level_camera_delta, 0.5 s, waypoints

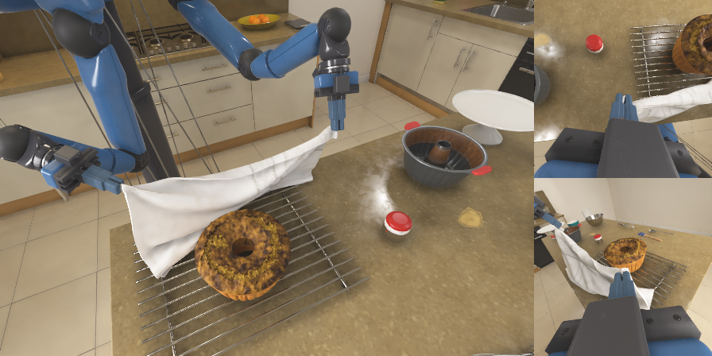R -332 386 395, 91 32 -26, -28 0 -96, 3. L 162 378 578, 7 88 -46, -99 0 -14, 4. Camera 614, -3 69 72, 100 4 0

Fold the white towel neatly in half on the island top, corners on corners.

R583428540498459482498 L585429556480500498497
